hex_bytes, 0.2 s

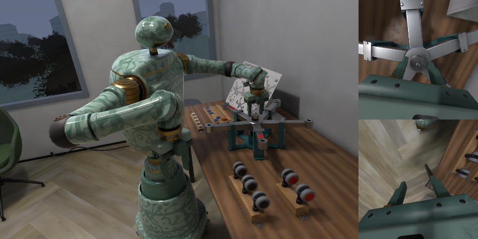R -64 438 597, 0 100 0, 77 0 64, 63. L 327 549 1177, -2 99 17, 99 -1 17, 52. Base. Camera 737, -5 41 91, 99 13 0

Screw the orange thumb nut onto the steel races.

8008008008008008006E781580676F80080080087E800800800
